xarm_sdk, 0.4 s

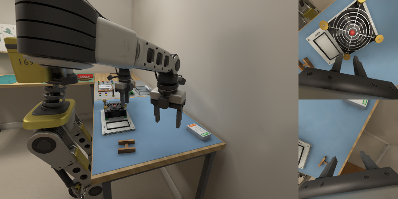R 409 -336 149, 13 5 -99, 65 -76 5, 71. L 303 -19 107, 0 0 -100, 70 72 0, 31. Base. Camera 190 -723 399, 32 88 -36, 94 -33 5
right.set_servo_cartesian([408.7, -336.4, 148.8, 177.3, -7.3, 41.0])
right.set_gripper_position(552)
left.set_servo_cartesian([303.5, -19.2, 107.3, 180.0, -0.3, 135.9])
left.set_gripper_position(241)
base.move(0.0, 0.0, 0.0)

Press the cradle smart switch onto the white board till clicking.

right.set_servo_cartesian([474.3, -313.1, 132.6, 173.4, -4.0, 58.4])
right.set_gripper_position(584)
left.set_servo_cartesian([316.3, 58.6, 136.4, 180.0, -0.1, 145.6])
